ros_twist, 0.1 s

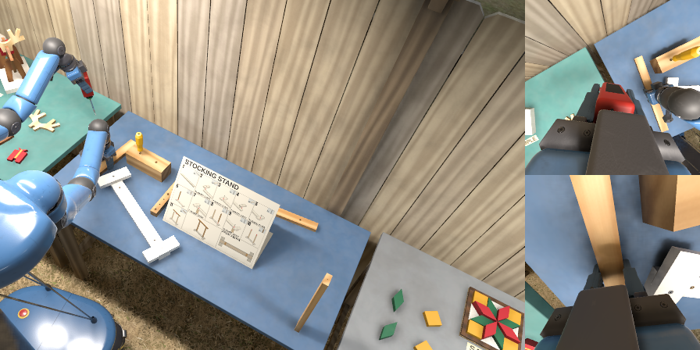R 643 -36 13, 0 0 -100, -30 -95 0, 38. L 782 82 308, 31 -23 -92, -76 -64 -9, 46. Base. Camera -415 -807 1544, 63 5 -77, 26 -95 15

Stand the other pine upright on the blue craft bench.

right_twist: {linear: {x: 0.000, y: 0.000, z: 0.000}, angular: {x: 0.00, y: 0.00, z: 0.00}}
right_gripper: {position: 0.001}
left_twist: {linear: {x: 0.000, y: 0.000, z: 0.000}, angular: {x: 0.00, y: 0.00, z: 0.00}}
left_gripper: {position: 0.036}
cmd_vel: {linear: {x: 0.000, y: 0.000}, angular: {z: 0.00}}
